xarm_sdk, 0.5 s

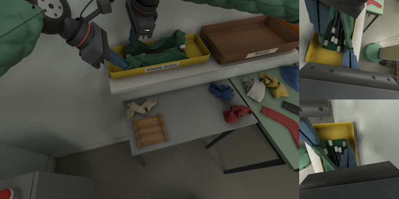R 834 186 458, 29 27 -92, 94 9 33, 2. L 748 233 441, 1 -56 -83, -100 -2 0, 2. Base. Camera 417 211 748, 52 -9 -85, -21 -98 -3
right.set_servo_cartesian([834.2, 185.6, 458.1, 160.3, -13.5, 100.0])
right.set_gripper_position(12)
left.set_servo_cartesian([748.3, 233.2, 441.4, -179.7, -34.3, -89.0])
left.set_gripper_position(16)
base.move(0.0, 0.0, 0.0)

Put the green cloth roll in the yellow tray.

right.set_servo_cartesian([858.6, 191.8, 456.9, 149.5, -13.6, 95.2])
right.set_gripper_position(20)
left.set_servo_cartesian([748.4, 233.4, 441.1, -179.7, -34.3, -89.0])
left.set_gripper_position(0)
base.move(-0.1, 0.0, 0.0)
